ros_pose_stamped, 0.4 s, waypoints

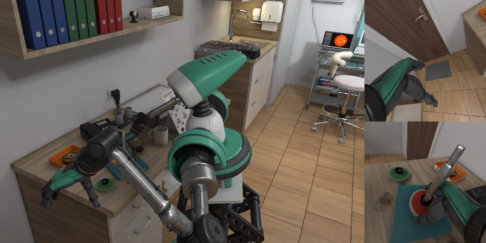R 457 -174 52, -11 33 -94, 94 34 1, 83, tips 14 -1 124, 23 96 127, 7 97 126, -10 43 56, -22 42 50. L 354 480 373, 0 0 -100, -100 0 0, 96, tips 15 12 123, 21 -106 124, 4 -106 125, -13 -107 122, -28 -104 102. Base. Camera 4 1020 914, 12 -88 -46, -99 -15 3
right_pose: {position: {x: 0.4569, y: -0.1744, z: 0.0519}, orientation: {x: -0.563, y: -0.807, z: -0.105, w: 0.143}}
right_gripper: {position: 0.0826}
right_thumb: {thumb_x: 0.0142, thumb_y: -0.0011, thumb_z: 0.1244}
right_index: {index_x: 0.0233, index_y: 0.0959, index_z: 0.1268}
right_middle: {middle_x: 0.0070, middle_y: 0.0971, middle_z: 0.1256}
right_ring: {ring_x: -0.0100, ring_y: 0.0433, ring_z: 0.0558}
right_little: {little_x: -0.0217, little_y: 0.0419, little_z: 0.0505}
left_pose: {position: {x: 0.3538, y: 0.4796, z: 0.3730}, orientation: {x: 0.707, y: -0.707, z: 0.000, w: 0.000}}
left_gripper: {position: 0.0960}
left_thumb: {thumb_x: 0.0150, thumb_y: 0.0120, thumb_z: 0.1231}
left_index: {index_x: 0.0211, index_y: -0.1057, index_z: 0.1242}
left_middle: {middle_x: 0.0040, middle_y: -0.1062, middle_z: 0.1253}
left_ring: {ring_x: -0.0126, ring_y: -0.1069, ring_z: 0.1215}
left_little: {little_x: -0.0282, little_y: -0.1044, little_z: 0.1022}
base: {forward: 0.0000, left: 0.0000, turn_left: 0.000}

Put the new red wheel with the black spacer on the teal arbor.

right_pose: {position: {x: 0.4570, y: -0.1744, z: 0.0515}, orientation: {x: -0.562, y: -0.808, z: -0.102, w: 0.145}}
right_gripper: {position: 0.0960}
right_thumb: {thumb_x: 0.0143, thumb_y: -0.0126, thumb_z: 0.1230}
right_index: {index_x: 0.0235, index_y: 0.1028, index_z: 0.1254}
right_middle: {middle_x: 0.0071, middle_y: 0.1064, middle_z: 0.1256}
right_ring: {ring_x: -0.0100, ring_y: 0.0413, ring_z: 0.0588}
right_little: {little_x: -0.0217, little_y: 0.0409, little_z: 0.0535}
left_pose: {position: {x: 0.3541, y: 0.4798, z: 0.3728}, orientation: {x: 0.707, y: -0.707, z: 0.000, w: 0.000}}
base: {forward: 0.0003, left: 0.0002, turn_left: 0.000}
